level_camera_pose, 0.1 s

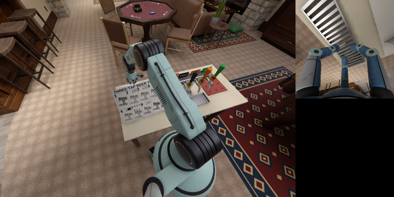R -133 700 597, 0 100 0, -67 0 -74, 34, tips 0 -25 147, 21 12 147, -21 12 146. Base. Camera 788, 0 85 53, 100 0 0
R467675399500600500433500426034t500500500i500500500m500500500 B500500500

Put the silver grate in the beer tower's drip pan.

R467682399500600500433500426034
